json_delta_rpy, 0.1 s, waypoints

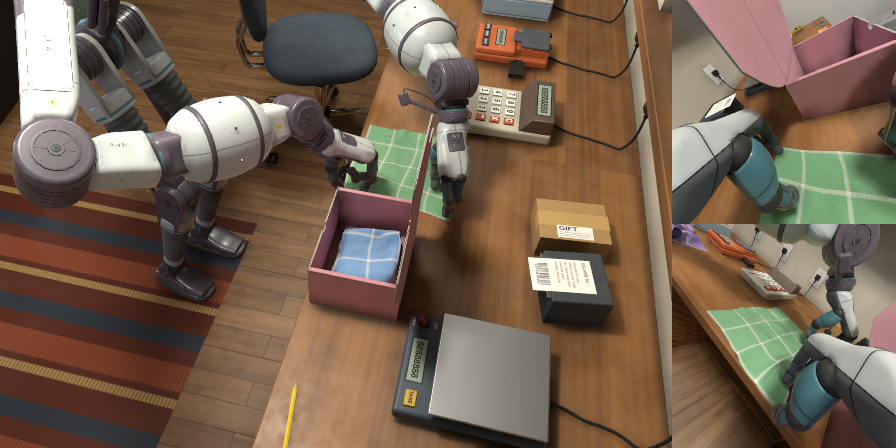R 628 -120 770, 1 0 -100, 84 54 1, 22, tips 21 29 153, 22 89 155, 9 54 93. L 818 -72 771, -4 0 -100, -58 81 2, 37, tips 21 -20 153, 21 -102 154, 8 -55 93. Base. Camera 1004 -1024 1743, -28 60 -75, 91 42 0

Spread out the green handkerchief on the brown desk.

{"right": {"position": {"x": 0.6, "y": 0.4, "z": -0.9}, "rotation": {"roll": 0.0, "pitch": 0.5, "yaw": 0.0}, "thumb": {"thumb_x": 0.1, "thumb_y": -1.6, "thumb_z": -0.2}, "index": {"index_x": -0.2, "index_y": -1.6, "index_z": -0.1}, "middle": {"middle_x": 0.0, "middle_y": 0.5, "middle_z": 0.1}}, "left": {"position": {"x": -0.3, "y": 0.2, "z": -2.7}, "rotation": {"roll": 0.3, "pitch": 0.2, "yaw": 0.0}, "grip": 0.35, "thumb": {"thumb_x": 0.0, "thumb_y": 2.8, "thumb_z": 0.3}, "index": {"index_x": 0.0, "index_y": -4.4, "index_z": 0.1}, "middle": {"middle_x": -0.3, "middle_y": -0.1, "middle_z": -0.7}}, "base": {"forward": 0.0, "left": 0.4, "turn_left": 0.0}}
